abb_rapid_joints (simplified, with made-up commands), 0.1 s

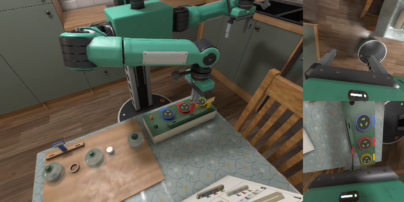R joints 108 14 -103 90 -72 82 -16, 572 22 184, -1 0 -100, -100 2 1, 2. L joints 95 91 -62 129 112 -115 43, 338 442 285, 0 1 -100, 0 -100 -1, 110. Torso joints 519. Camera 913 -303 635, -66 26 -71, 42 91 -6
T_ROB_R: MoveAbsJ [108.4,13.7,-102.8,90.1,-71.8,82.1,-15.8], v10, fine, tool0;
T_ROB_R: g_MoveTo 1.7;
T_ROB_L: MoveAbsJ [95.5,91.2,-62.1,129.0,111.9,-115.5,42.6], v10, fine, tool0;
T_ROB_L: g_MoveTo 110.0;
Set_torso [519.1];

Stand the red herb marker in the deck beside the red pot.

T_ROB_R: MoveAbsJ [108.4,13.9,-102.8,90.3,-71.8,82.1,-15.8], v10, fine, tool0;
T_ROB_R: g_MoveTo 0.0;
